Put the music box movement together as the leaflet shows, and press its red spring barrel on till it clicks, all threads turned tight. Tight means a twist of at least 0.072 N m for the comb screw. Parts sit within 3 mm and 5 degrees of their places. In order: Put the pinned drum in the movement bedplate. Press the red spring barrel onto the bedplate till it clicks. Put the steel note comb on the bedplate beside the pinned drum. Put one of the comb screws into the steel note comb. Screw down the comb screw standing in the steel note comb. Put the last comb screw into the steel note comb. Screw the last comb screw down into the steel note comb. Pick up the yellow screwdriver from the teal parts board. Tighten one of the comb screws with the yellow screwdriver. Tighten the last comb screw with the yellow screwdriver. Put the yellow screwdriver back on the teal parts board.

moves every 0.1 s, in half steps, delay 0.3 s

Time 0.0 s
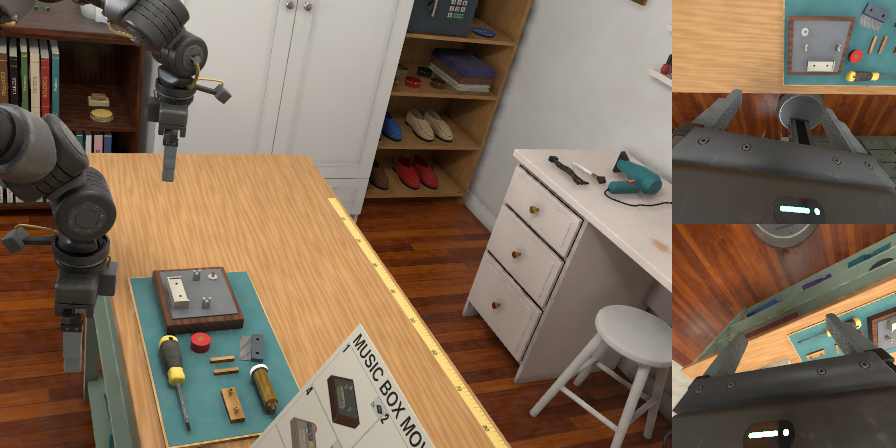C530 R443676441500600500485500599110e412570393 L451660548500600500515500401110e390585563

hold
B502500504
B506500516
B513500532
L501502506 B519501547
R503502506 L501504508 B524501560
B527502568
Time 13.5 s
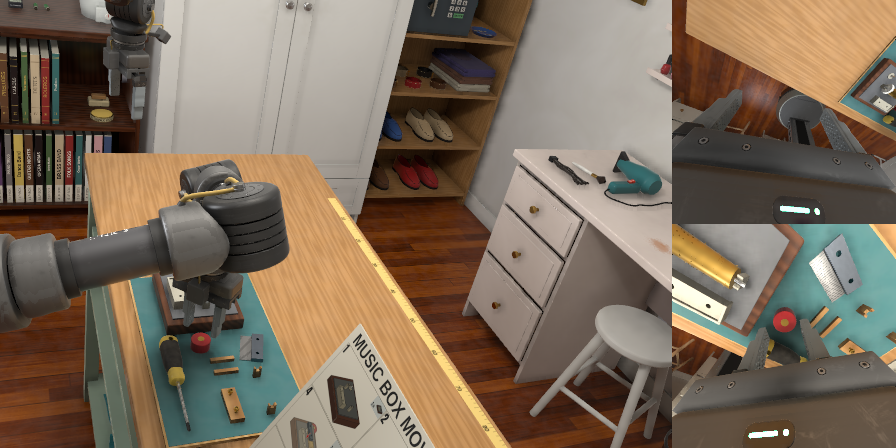C530 R479715501500600500593500463045e493622446 L417661603500600500559500419110e356585588

R502532500
R500540498
R500534500
R500520500
hold
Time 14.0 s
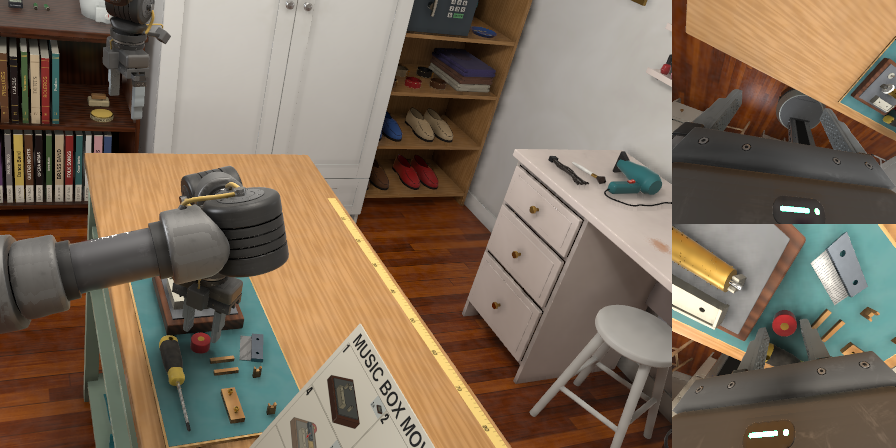C530 R480719501500600500593500464045e493625446 L417660603500600500559500419110e356585588

hold
R500500500500500500460
R500500500500500500460
R500500498500500500460
hold
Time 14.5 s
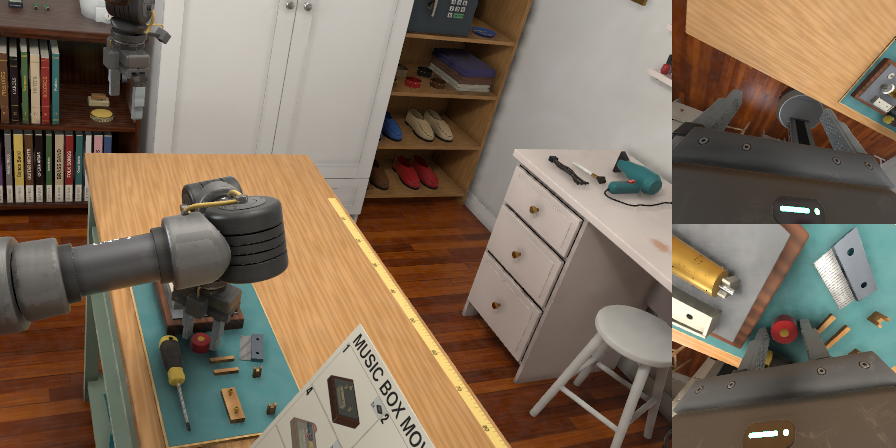C530 R480722501500600500593500464045e494628447 L417660603500600500559500419110e356585588

hold
R500500500500500500460
hold
hold
hold
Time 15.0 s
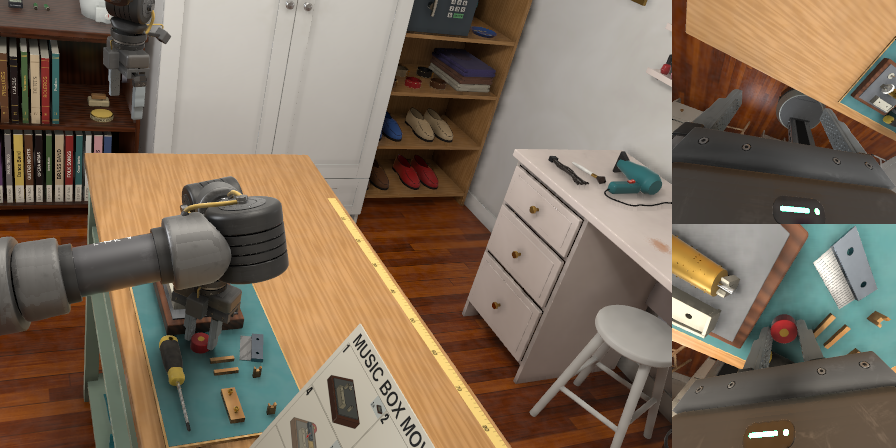C530 R480722500500600500593500464035e494628447 L417660603500600500559500419110e356585588

hold
R500484500
R500464502
R499436506500504500500
R497420514498510500500e484442502
R498418534500522500500e470428521
R498436554500536500500e463442542
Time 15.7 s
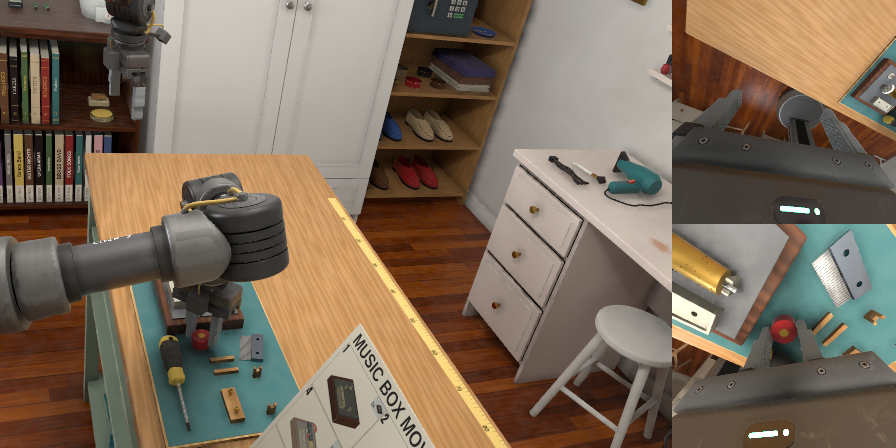C530 R480719501500600500593500464034e493626446 L418661603500600500559500419110e356585588

R498464580500554500500e461474568
R496486600500570500500e458504590
R496500616500580500500e445510607
R497504622500584500500e434520612
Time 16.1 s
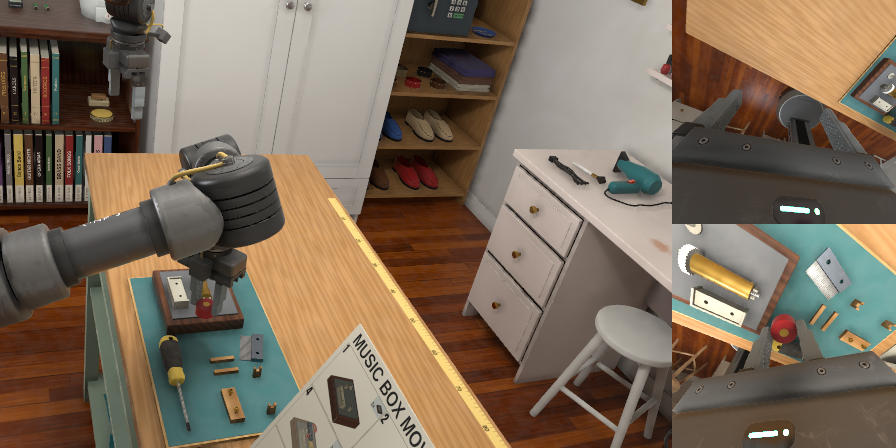C530 R480704507500600500587500450034e488614450 L417660603500600500559500419110e356585588

R497506610500574498500
R497510590502562498500e441530584
R498512562502544498500e451518561
R500512540502530498500
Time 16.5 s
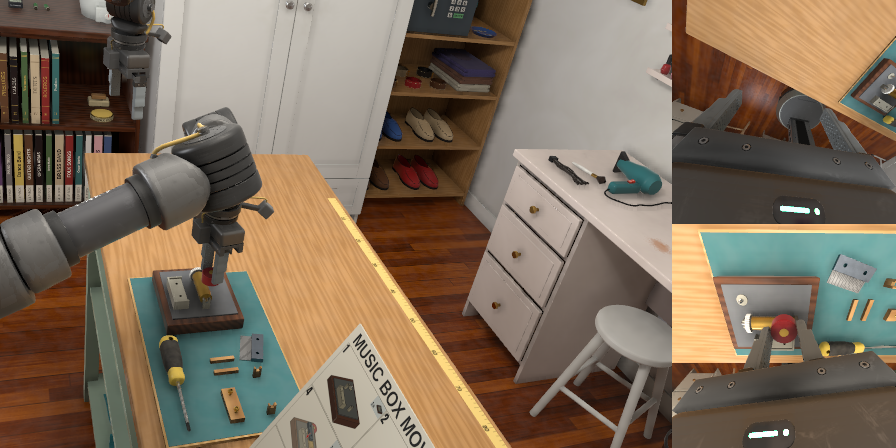C530 R479703528499600499550500414034e478615470 L418661603500600500559500419110e356585589

R502508520500516500500
R501504508500506500500
R500502502
hold
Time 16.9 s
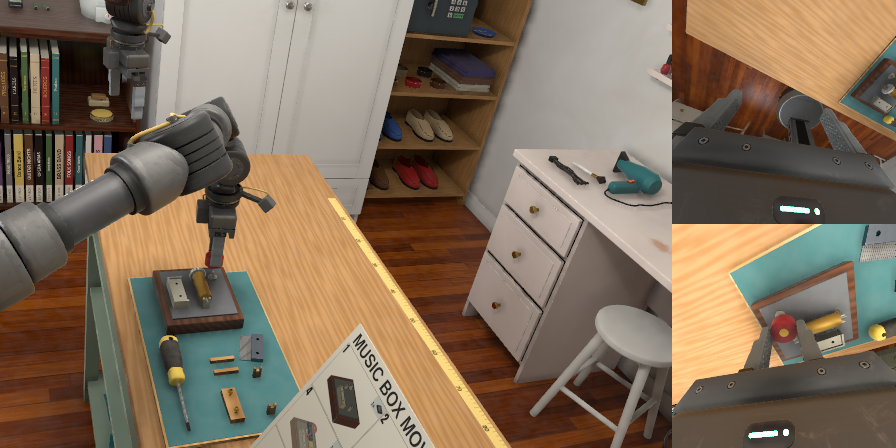C530 R478705543500600500518500402034e467620483 L417661603500600500559500419110e356585588

hold
hold
hold
hold
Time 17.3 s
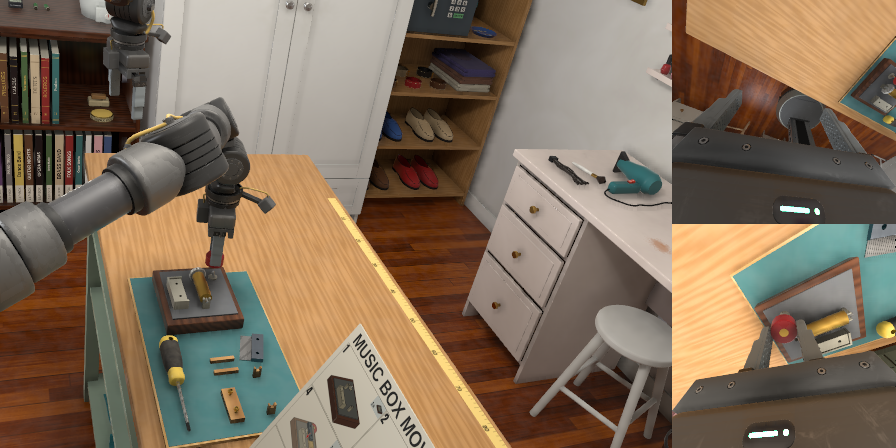C530 R478706544500600500516500401034e466621485 L417661603500600500559500419110e356585588

hold
R500510498
R502522498
R502532498
R500530498
R500526498
R500520500
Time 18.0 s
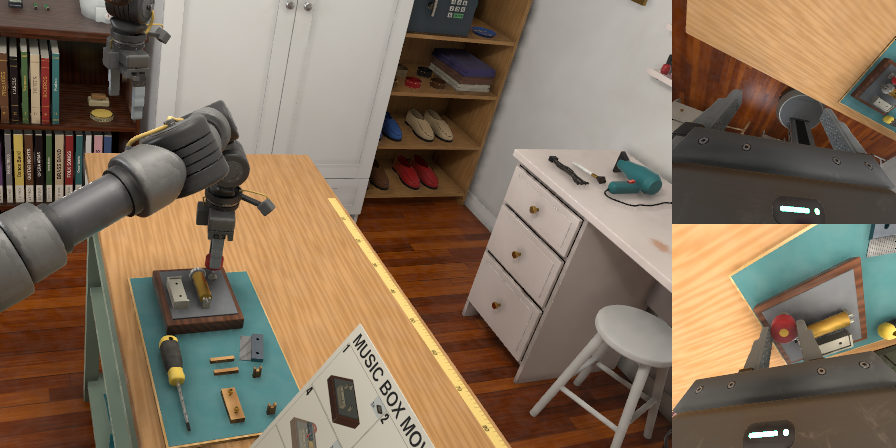C530 R478708544500600500516500401034e467622485 L417660603500600500559500419110e356585588

R500522500
R500526500
R500530500
R500534500
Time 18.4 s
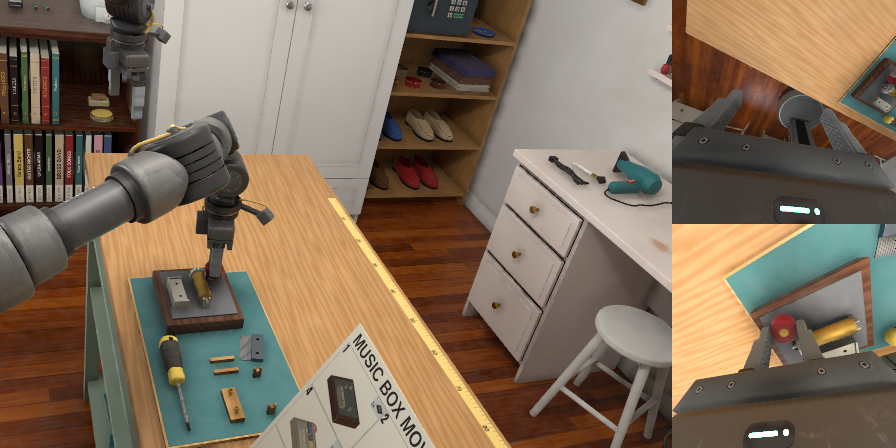C530 R478712544500600500516500401034e468625485 L417660603500600500559500419110e356585589

hold
hold
R500518500
R500512500
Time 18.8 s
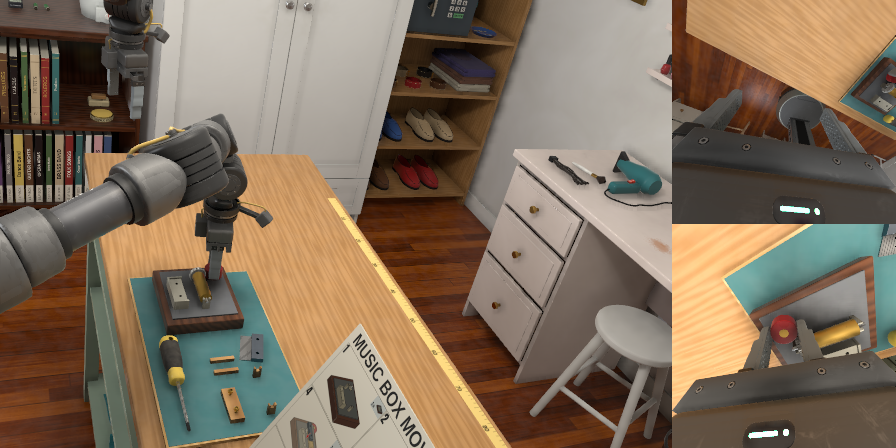C530 R478714544501600500516500401035e468627485 L417660602500600500559500419110e356585589

R500506500
R500502500
hold
hold
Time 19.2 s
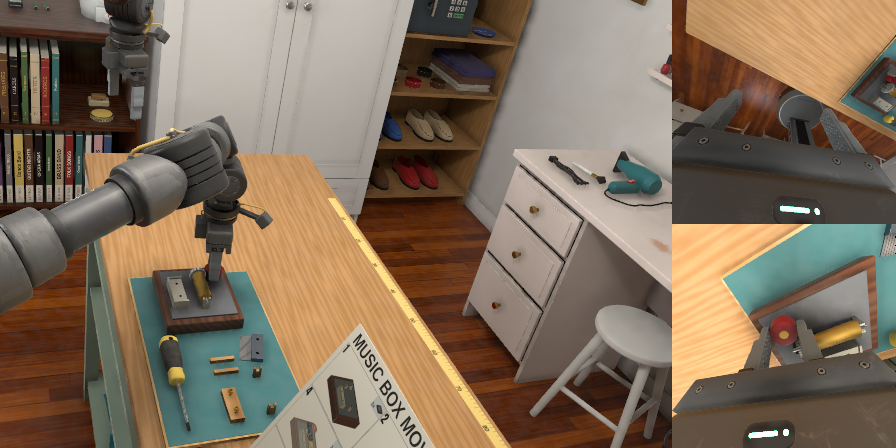C530 R478714544500600500516500401034e468627485 L417660603500600500559500419110e356585589

R500500500
R500500500500500500511
hold
hold
hold
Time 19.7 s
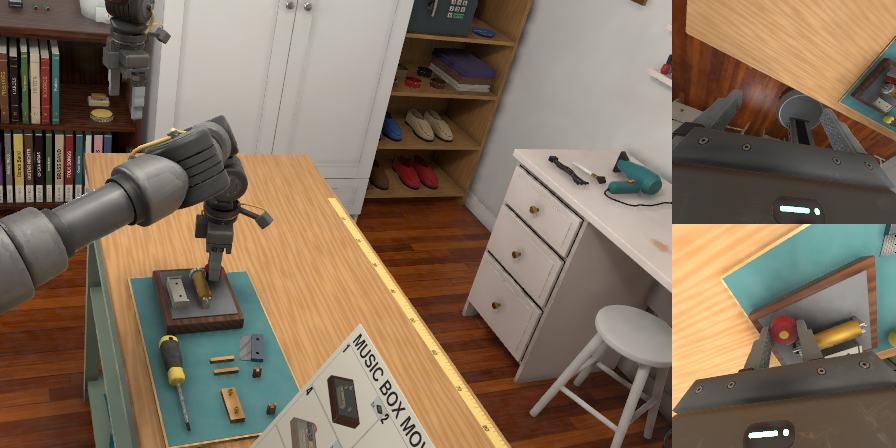C530 R478714544500600500516500401034e468627485 L417660603500600500559500419110e356585588

R500498500
R500490500
R502482498
R500478498
R500480498
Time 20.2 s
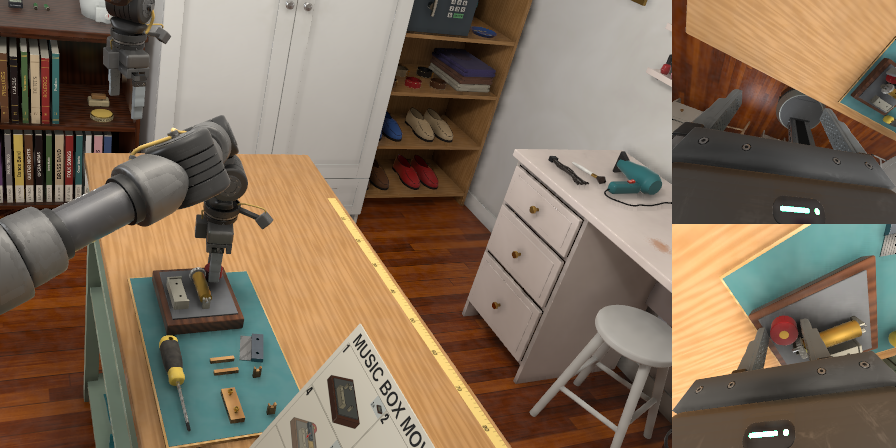C530 R478714544500600500516500401045e468627485 L417660603500600500559500419110e356585588

R500486500
hold
hold
R500500500500500500460
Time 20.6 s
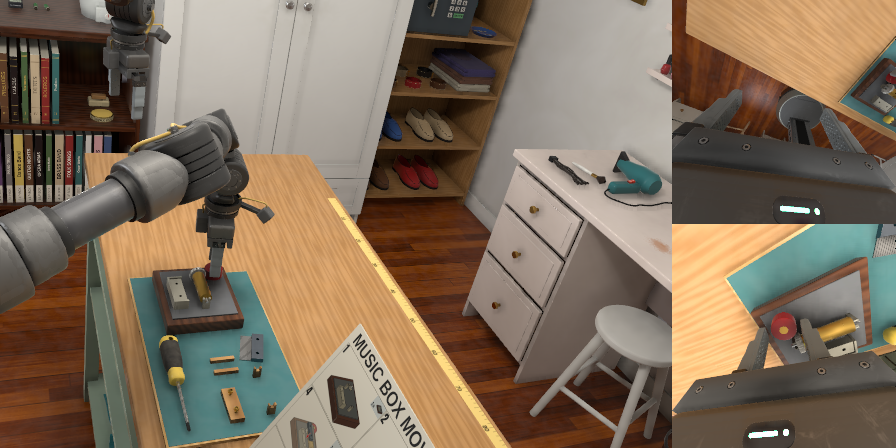C530 R478711544500600500516500401045e468624484 L417660603500600500559500419110e356585588

R500500500500500500460
R500500498500500500460
R500500498500500500464
hold
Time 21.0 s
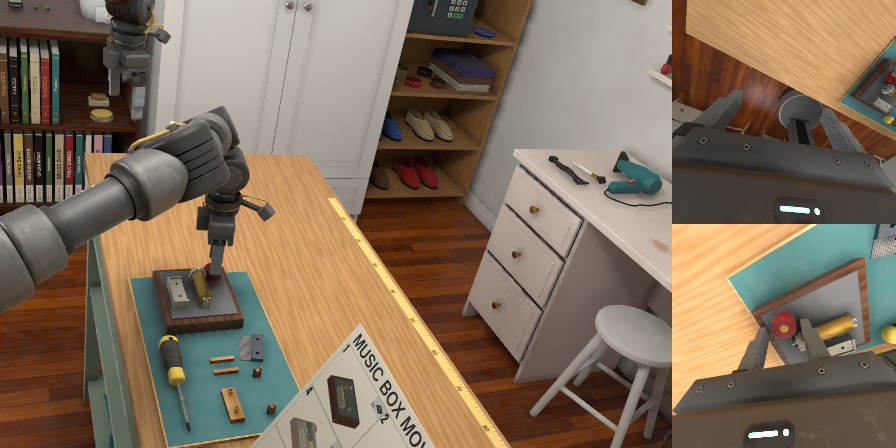C530 R479710544500600500516500401045e467624485 L417660603500600500559500419110e356585588

hold
R500502500
R500506500
R500512500
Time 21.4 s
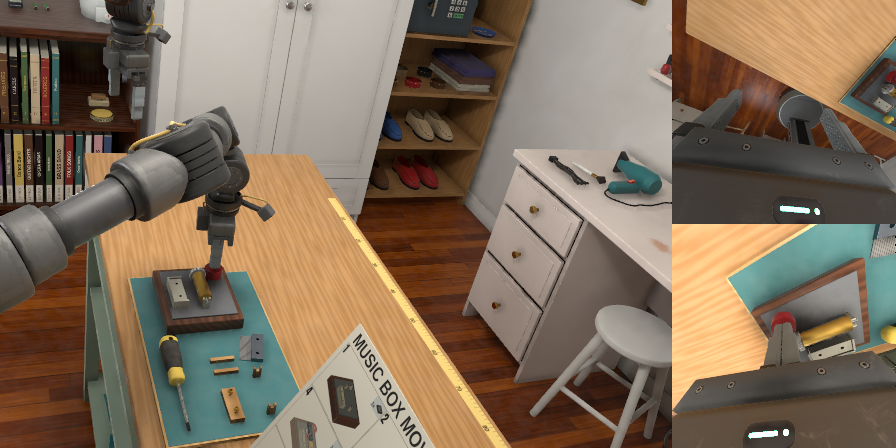C530 R479710543500600500516500401000e467624484 L417660603500600500559500419110e356585588

R500516500
R500518500
R498526500
R498532500
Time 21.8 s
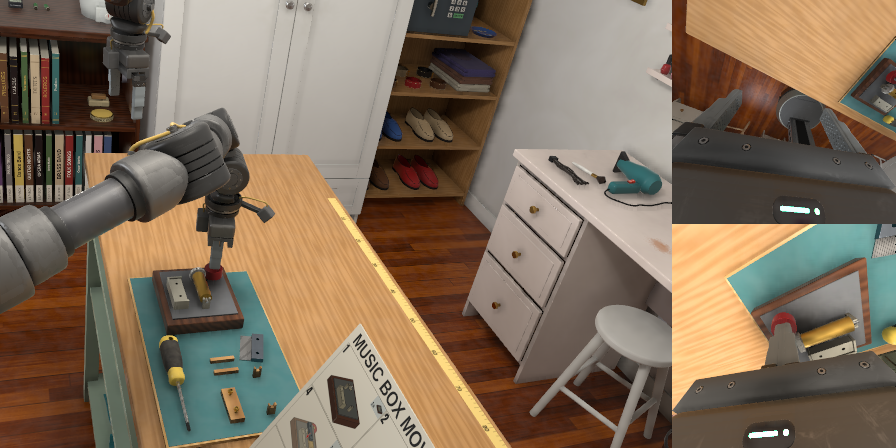C530 R479711544500600500516500401000e468625485 L417660603500600500559500419110e356585588

R498540500
R498544500
R498538500
R498536500
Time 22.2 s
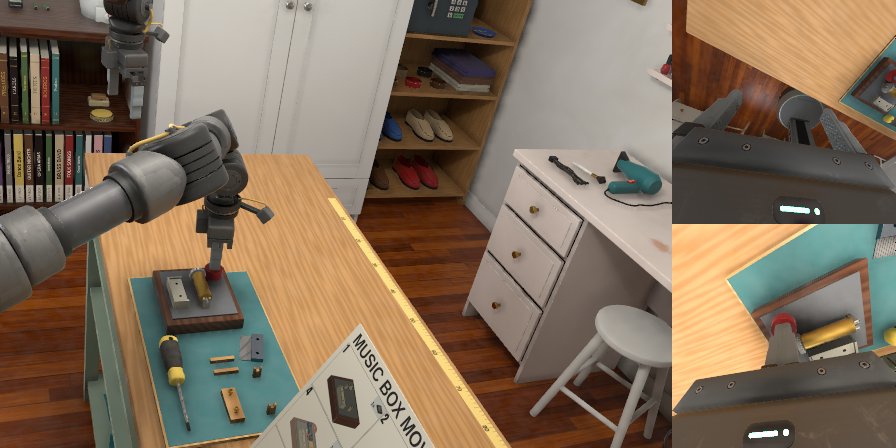C530 R479712544501600501515500401000e468626485 L417660602500600500559500419110e356585589

R498526500
R498514500
R498502500
R498492500500498502540
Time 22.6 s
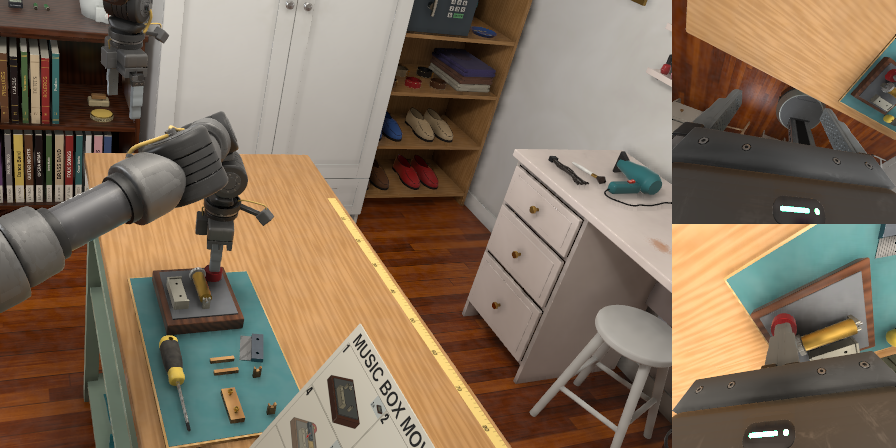C530 R479712544501600501515501401000e468626485 L417660602500600500559500419110e356585589

R498490500500498500540
R500490500500500500540
R498496498500500500533
hold
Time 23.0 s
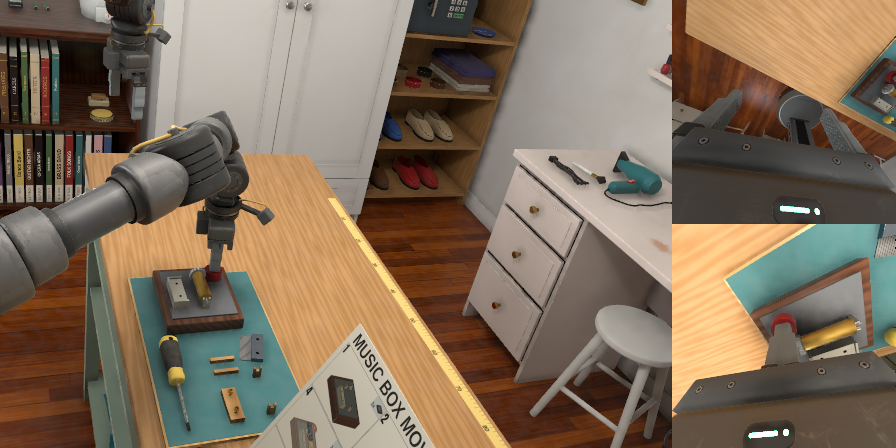C530 R479712544500600500516500401000e468625485 L418661603500600500559500419110e356585588

hold
hold
R500506500
R500512500
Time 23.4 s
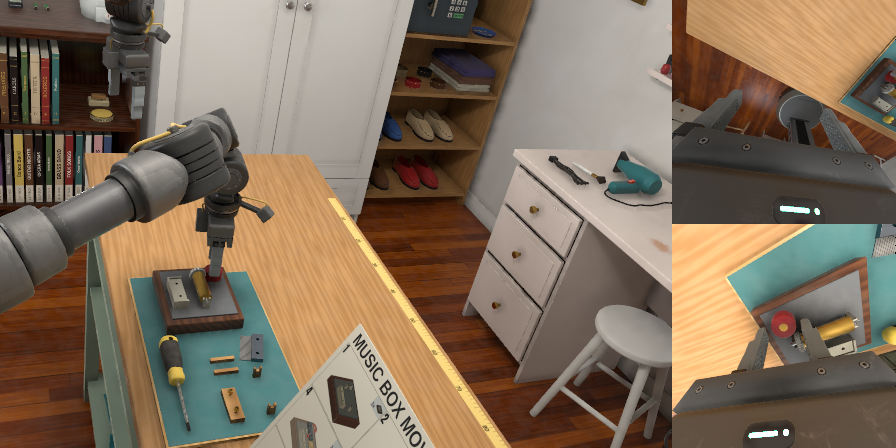C530 R478711543500600500516500401046e468624484 L417660603500600500559500419110e356585588

R500516500
R500516500
hold
R500504500
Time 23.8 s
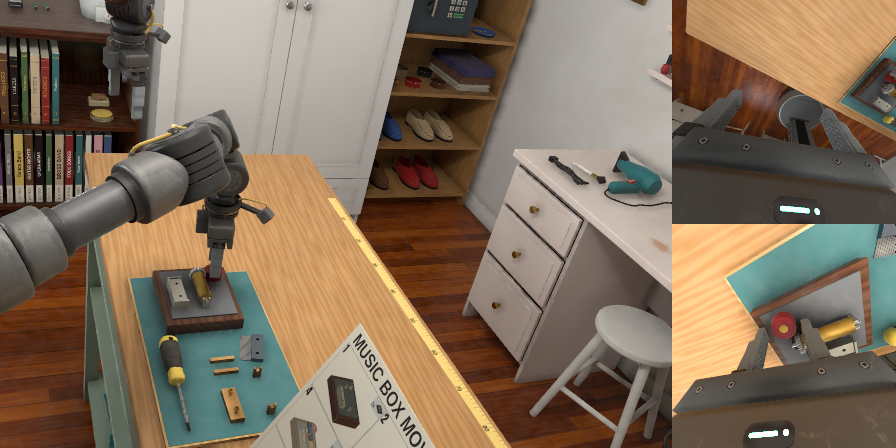C530 R478712544500600500516500401046e468625485 L417660603500600500559500419110e356585588

hold
R500500500500500500460
R500500500500500500460
R500500500500500500460
R500500500500500500465
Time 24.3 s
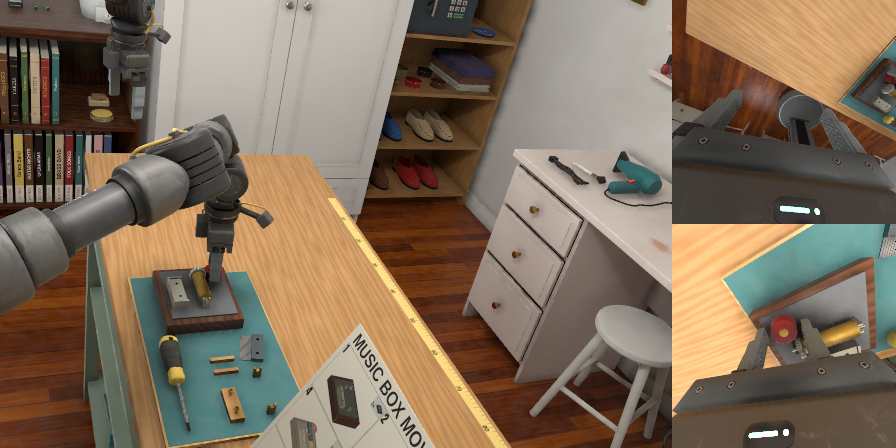C530 R479714544500600500516500401046e468627485 L417660603500600500559500419110e356585588

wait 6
R500498498
R500496498
hold
hold
hold
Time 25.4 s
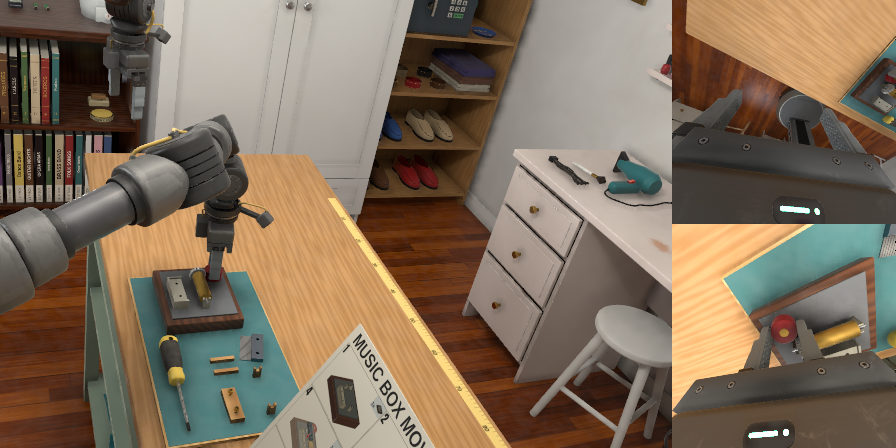C530 R479714544500600500516500401034e468627485 L417661603500600500559500419110e356585588

R500496500500500500511
hold
hold
hold
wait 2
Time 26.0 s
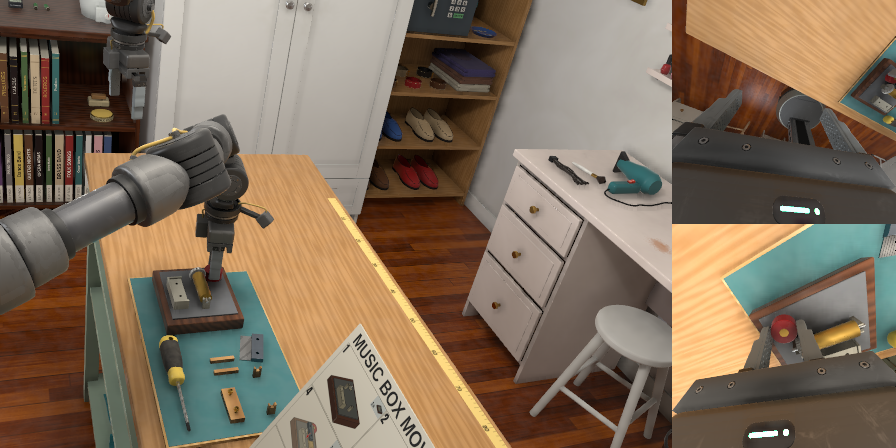C530 R479713544500600500516500401045e468626485 L417660603500600500559500419110e356585588

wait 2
R500486498
R500472498500502500490
R503458494500506500500
R507456489500514500500
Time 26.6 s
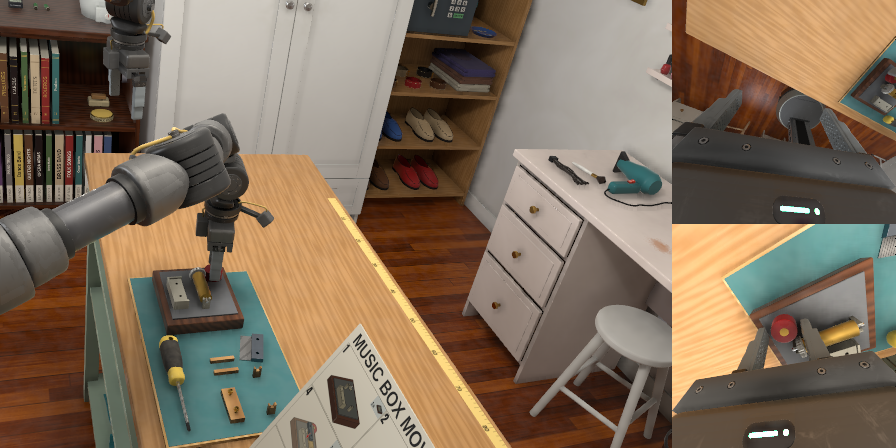C530 R479713544500600500516500401045e468626485 L417660603500600500559500419110e356585589

R517468476500530500500
R526484461500546500500e530480463
R540496442500566500500e544484446
R550500427500584500500e551484433
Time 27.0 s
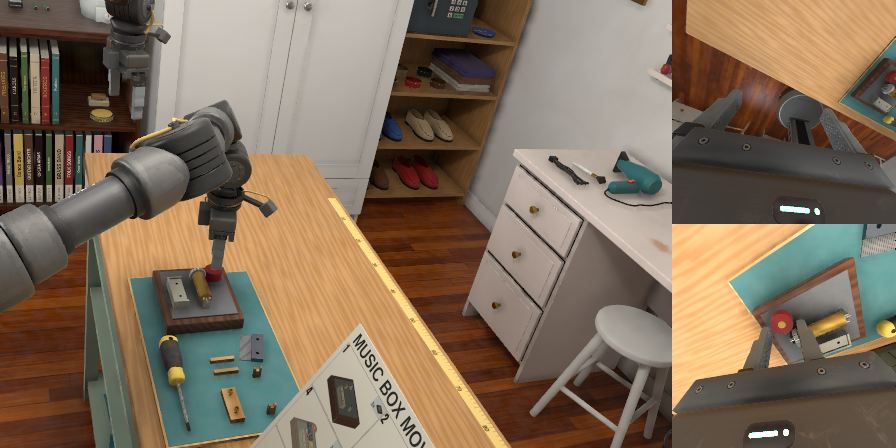C530 R480705542500600500509500400035e468622483 L417660603500600500559500419110e356585588

R558502411500602500500e559490420
R564498406500612500500e555488415
R564498406500612500500e551494413
R559502412500606500500e545502420
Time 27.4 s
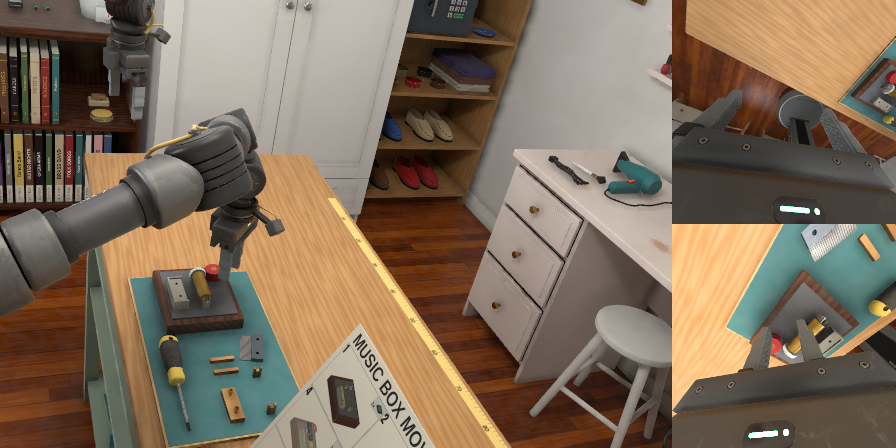C530 R489705528500600500452500412035e479618469 L417661603500600500559500419110e356585588

R548514427500590502500e533504437
R538526442500572502500
R526536461500550500500
R517544476500532500500
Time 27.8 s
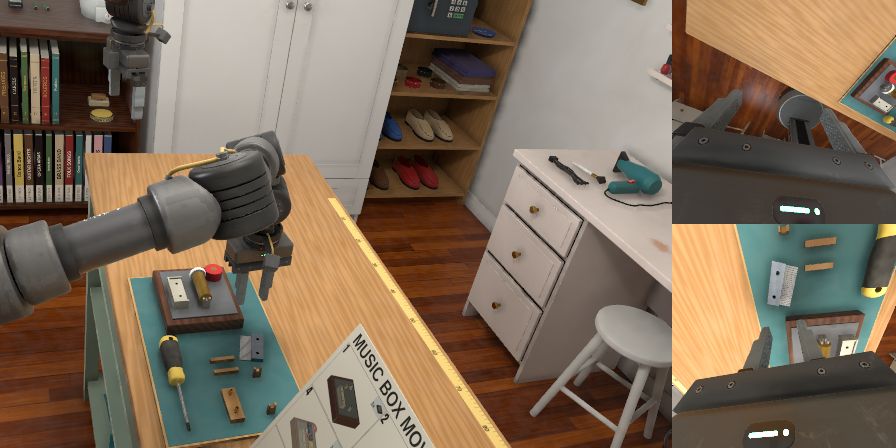C530 R501705510500600500406500466035e489618453 L417660603500600500559500419110e356585589

R507540489500516500500
R502530496
R500516500
hold
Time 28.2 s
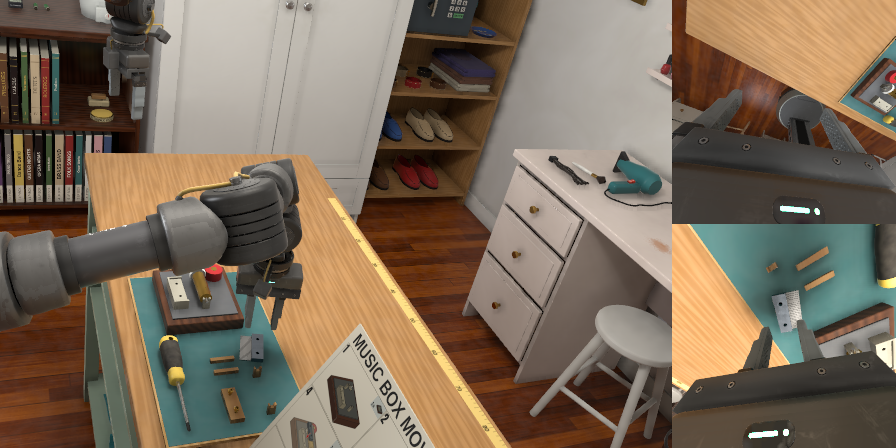C530 R505712504500600500400500491035e492622448 L417660603500600500559500419110e356585588

hold
hold
hold
hold
hold
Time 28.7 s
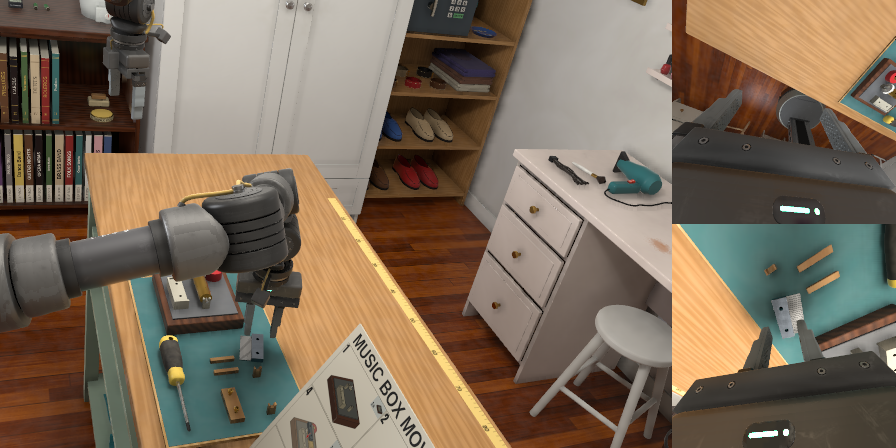C530 R506715504500600500400500492035e493625448 L417660603500600500559500419110e356585588

R500518498
R500536498
R500546498
R500538500
R500522500
hold
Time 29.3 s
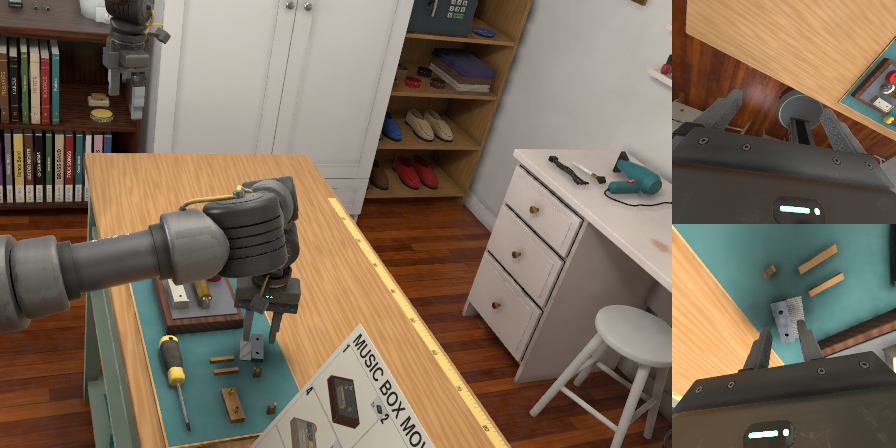C530 R505720504500600500400500492035e493627448 L417660603500600500559500419110e356585588

hold
R500498498500500500478
hold
hold
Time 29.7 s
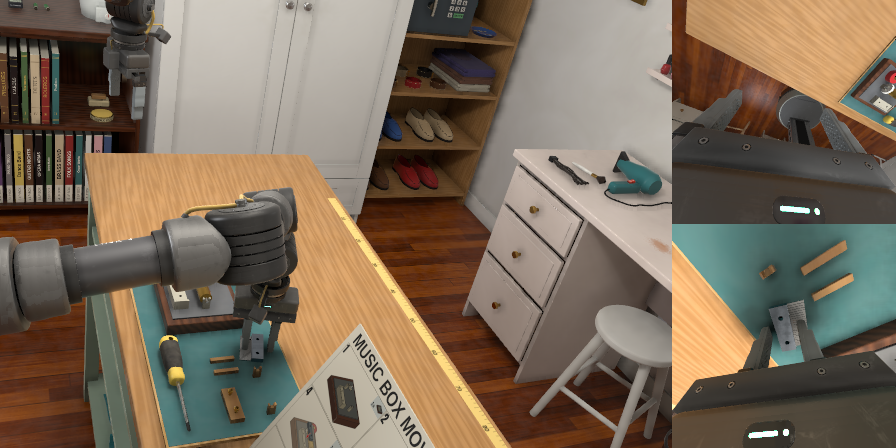C530 R505724504500600500400500492035e493631449 L417660603500600500559500419110e356585588

hold
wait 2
R500484500500500500490
R500466500500498500500
R496436502500490500500e490450497
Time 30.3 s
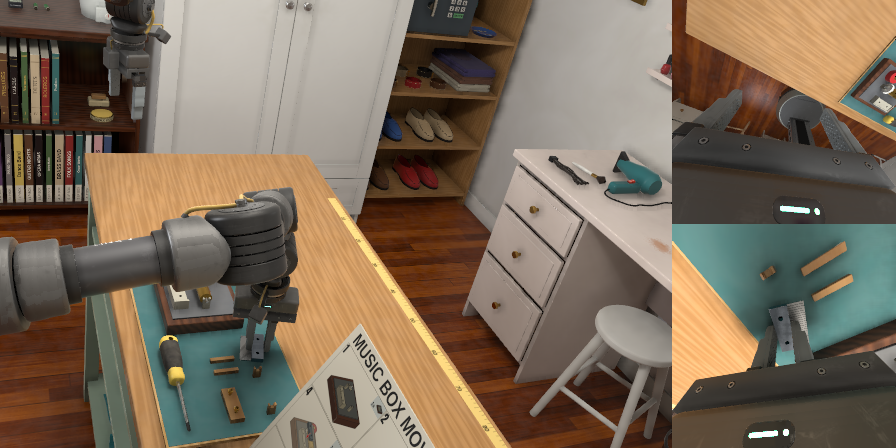C530 R506724504500600500400500492021e494631449 L417660603500600500559500419110e356585588

R489418505500480500500
R483418508500464500500
R475436511500446500500
R468464515498426500500
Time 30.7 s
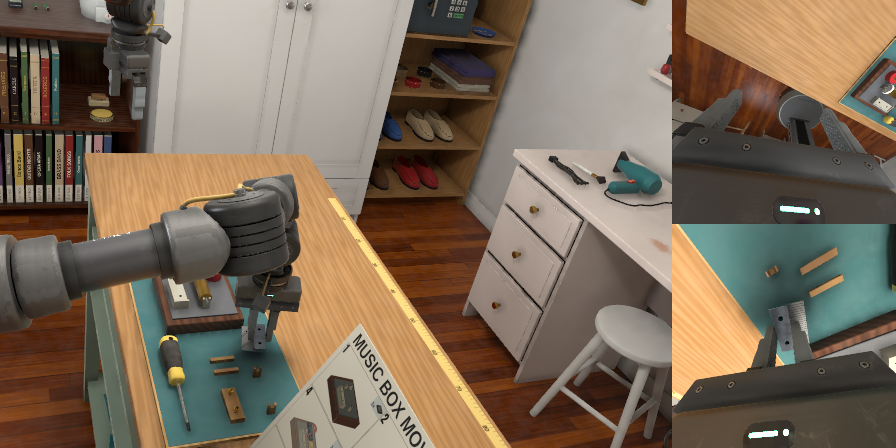C530 R505715504500600500401500487021e493626448 L418661603500600500559500419110e356585588

R462486520498408500500
R456498521500392500500e479472524
R451498523500386500500
R449498523500382500500
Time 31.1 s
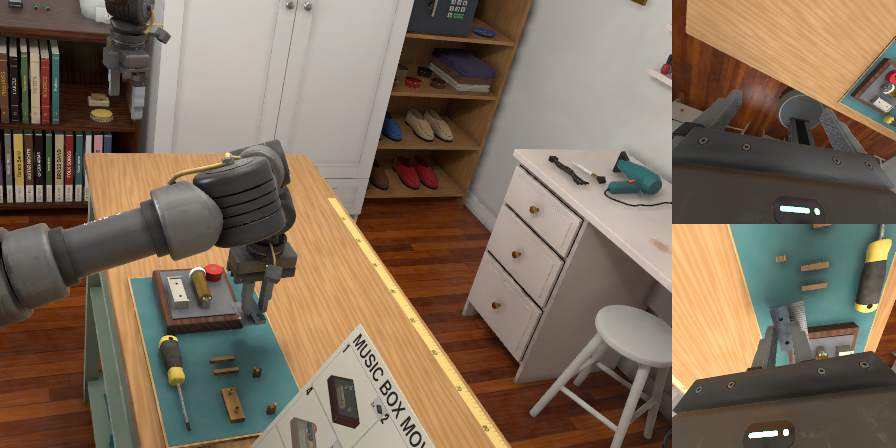C530 R499704507500600499420500441021e489615450 L417660603500600500559500419110e356585588

R449500525500380500500
R451500525500380502500
R451500525500382502500e471474531
R451498525500380500500e469474531
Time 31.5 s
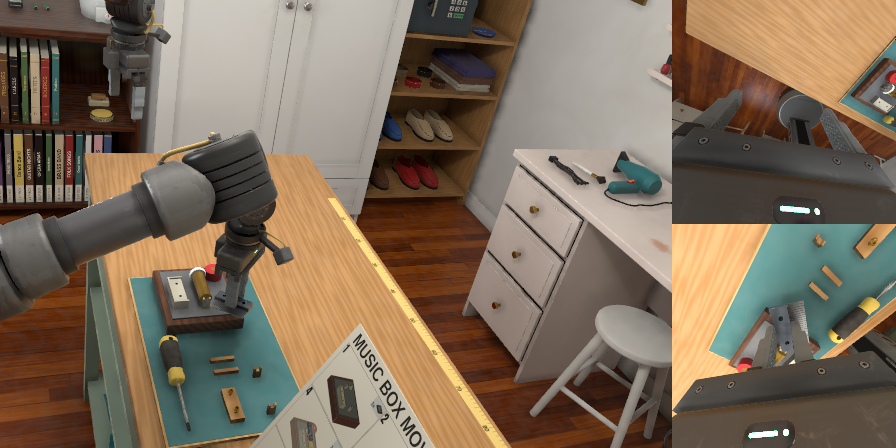C530 R490704511500600500478500402021e485610454 L417660603500600500559500419110e356585588

R449498525502380500500e477486526
R449498525502380500500
R451498523500382500500
R454500521500386500500
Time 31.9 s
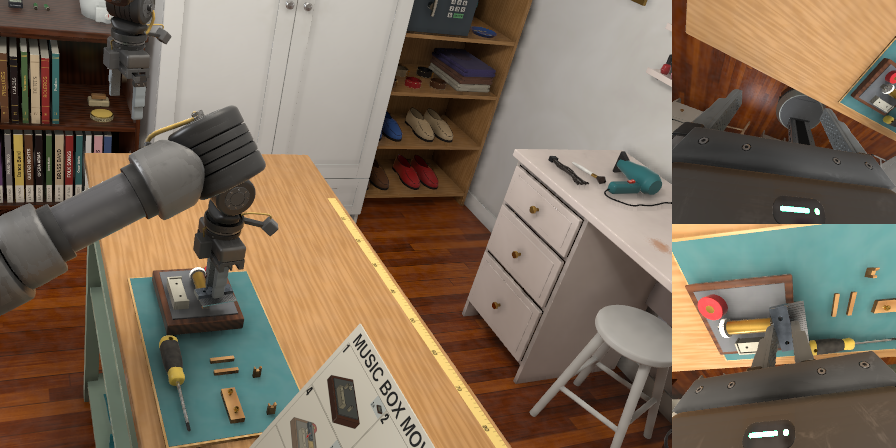C530 R480704517500600500557499418021e479606460 L417661603500600500559500419110e356585588

R456502521500394500500e477494526
R464506518500410500500e486504523
R470512515500428500500
R481518510500450500500
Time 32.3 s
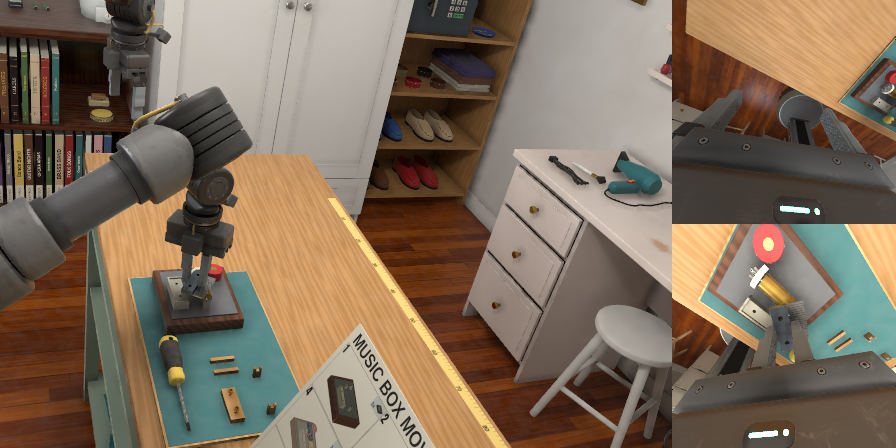C530 R469704522500600500600500494021e473603467 L417661603500600500559500419110e356585588

R487520507500466500500
R492516503500482502500
R496512500
R500506498500500500500
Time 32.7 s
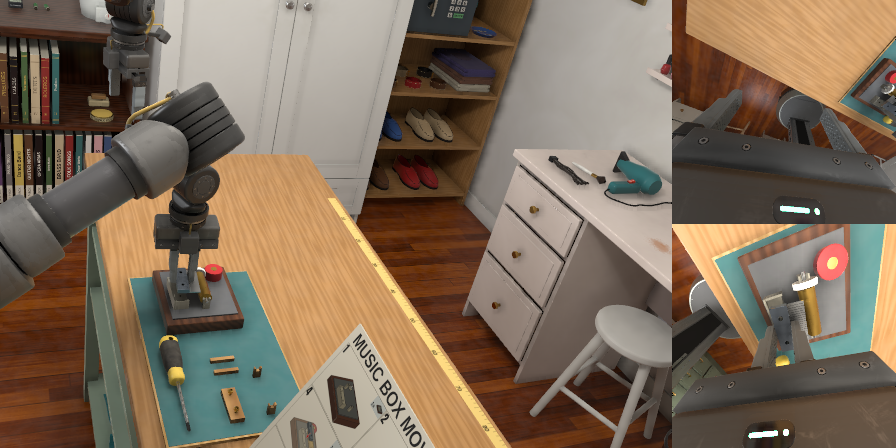C530 R465708524500600500594500533021e471604471 L417660603500600500559500419110e356585588

hold
hold
hold
hold
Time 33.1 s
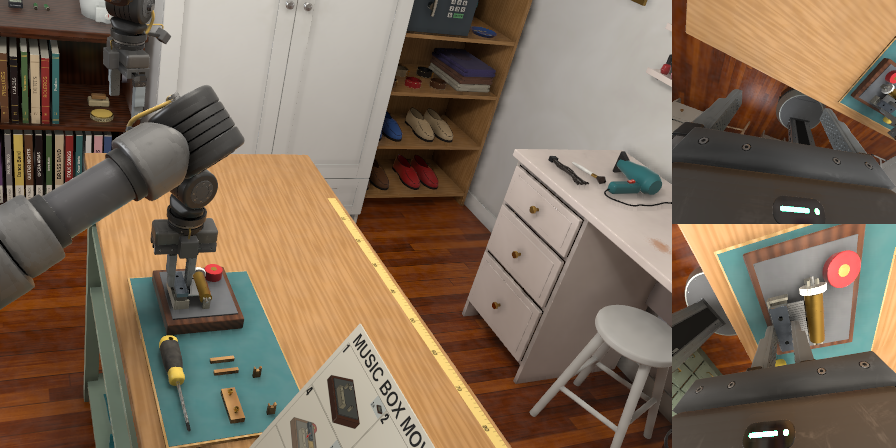C530 R465710524500600500593500536021e471605472 L417661603500600500559500419110e356585588

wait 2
R500504502
R500508504
R500512502
R500510500
hold
R498504500
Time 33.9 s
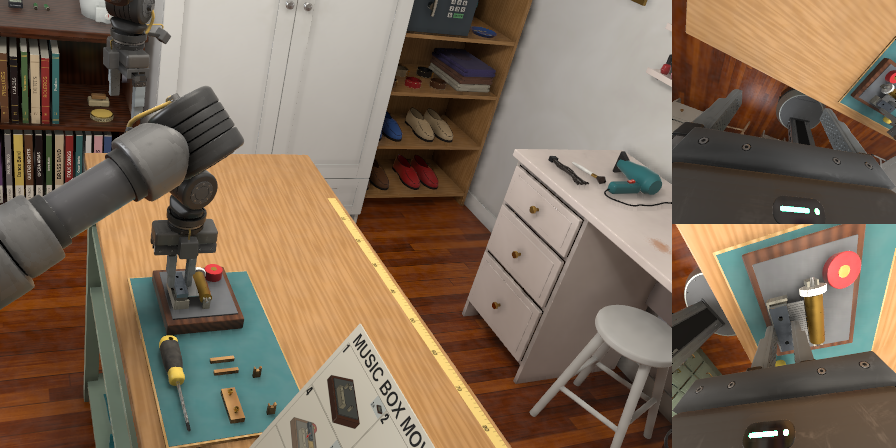C530 R465710525500600500593500536021e471606472 L417660603500600500559500419110e356585588

hold
hold
R500502500
R500500500
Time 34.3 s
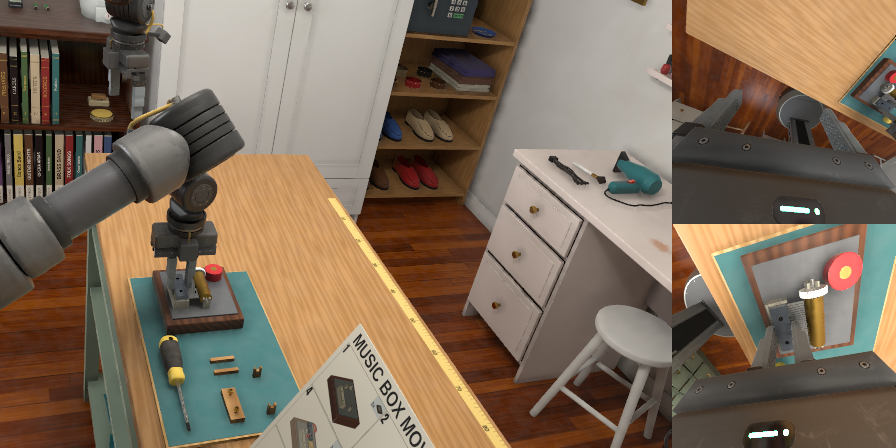C530 R465711525500600500593500536021e471607472 L417660603500600500559500419110e356585588

hold
R500500498
hold
R502502498
R500502498
hold
R498500500
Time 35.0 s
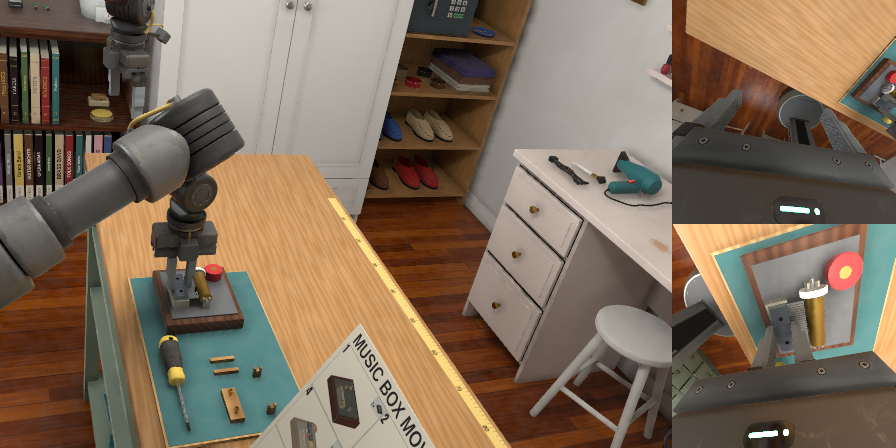C530 R465711525500600500593500536021e471607472 L417661603500600500559500419110e356585588

R498500502
hold
R498500500
hold
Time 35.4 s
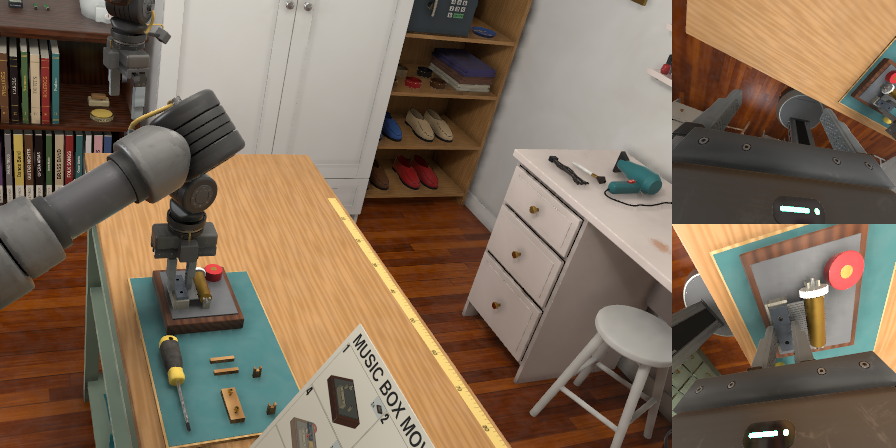C530 R465712525500600500593500536021e471607473 L417660603500600500559500419110e356585588

hold
R500500500500500500510
hold
hold
hold
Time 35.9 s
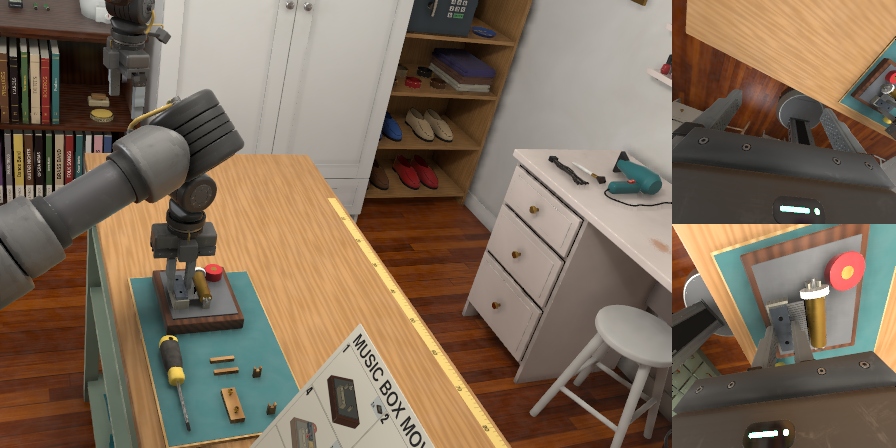C530 R464712525500600500593500536022e471607473 L417660603500600500559500419110e356585588

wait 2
R500488500
R500476498500500500489
R505464490502496500500
R510462481500492500500
R522474464500486500500
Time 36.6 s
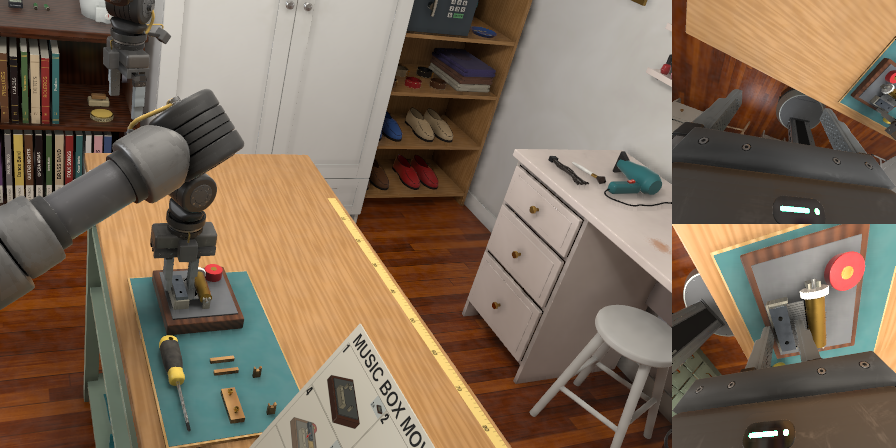C530 R464711525500600500593500536031e471606472 L417661603500600500559500419110e356585588

R532488445500480500500e534492447
R548498423500470500500e554506423
R558500404500462500500e560510408
R566502388500456500500e564514388
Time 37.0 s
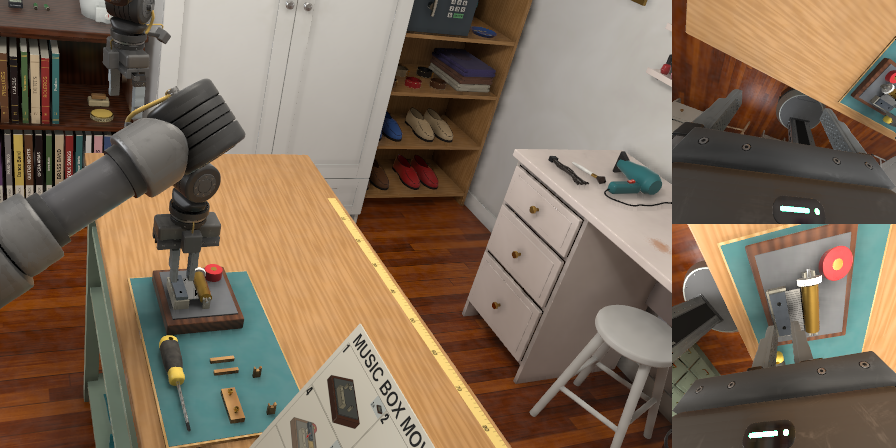C530 R466705521500600500591500541020e472601468 L417660603500600500559500419110e356585588

R571500381500454500500e557514381
R571500381498454500500e551522377
R568500386498456500500e541526380
R557506401498460500500e531530395
